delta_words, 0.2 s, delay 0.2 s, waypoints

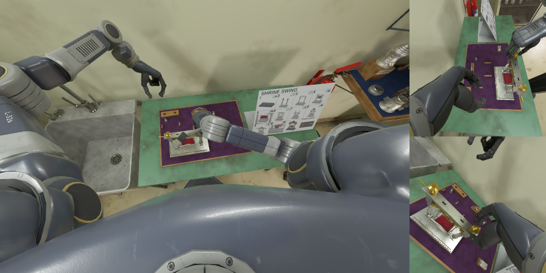R -22 570 276, 0 100 0, -37 0 93, 31, tips 15 23 124, 24 70 126, 7 69 125, -10 41 60, -22 40 54. L -219 492 409, -2 86 -52, -83 -30 -47, 32, tips 15 -23 124, 23 -70 126, 7 -70 125, -10 -40 66, -22 -39 60. Base. Head -9 67. Camera 824, 0 92 38, 100 0 0

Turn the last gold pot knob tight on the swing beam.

R right 1 down 1 near 1 ccw 40 open 1t500499500i500500500m500500500r500499506l501500505 L right 1 away 1 tipaway 0 open 1t500501500i500500500m500500500r500500500l500500500 B500500500 E500500
